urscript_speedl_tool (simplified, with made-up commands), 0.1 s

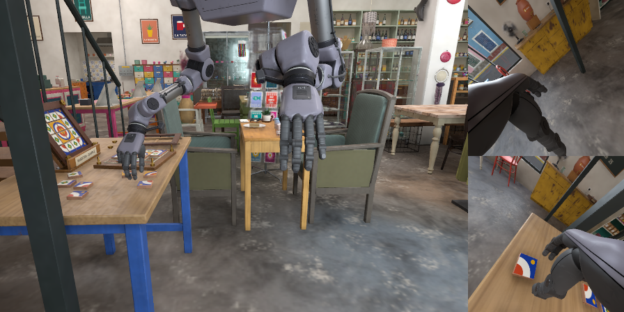R -342 333 989, -1 100 0, -12 0 -99, 58, tips 15 10 125, 24 83 125, 5 83 126, -11 40 66, -27 37 59. L 106 157 561, 0 100 0, 15 0 99, 96, tips 15 12 123, 26 -105 124, 5 -106 125, -16 -106 122, -40 -102 103. Base. Camera 1162, 0 27 96, 100 1 0

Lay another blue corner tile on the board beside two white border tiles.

right: speedl(in_tool([0.060, 0.025, 0.053, 0.01, 0.01, -0.57]), a=5)
right: rq_move(101)
right: set_thumb([0.000, 0.000, 0.000])
right: set_index([0.000, 0.000, 0.000])
right: set_middle([0.000, 0.000, 0.000])
right: set_ring([0.000, 0.000, 0.000])
right: set_little([0.000, 0.000, 0.000])
left: speedl(in_tool([0.000, 0.000, 0.000, 0.00, 0.00, 0.00]), a=5)
left: rq_move(0)
left: set_thumb([0.000, 0.000, 0.000])
left: set_index([0.000, 0.000, 0.000])
left: set_middle([0.000, 0.000, 0.000])
left: set_ring([0.000, 0.000, 0.000])
left: set_little([0.000, 0.000, 0.000])
set_base([0.000, 0.000, 0.00])
